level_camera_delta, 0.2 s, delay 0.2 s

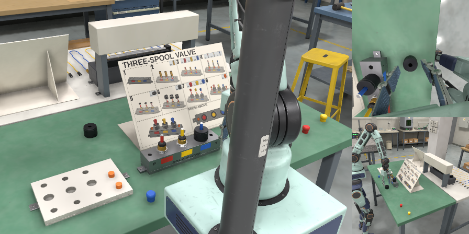R 191 626 902, -1 100 1, 72 1 -70, 64. Base. Camera 695, 1 50 87, 100 -2 0

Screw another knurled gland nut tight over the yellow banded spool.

R499508500 B500500500
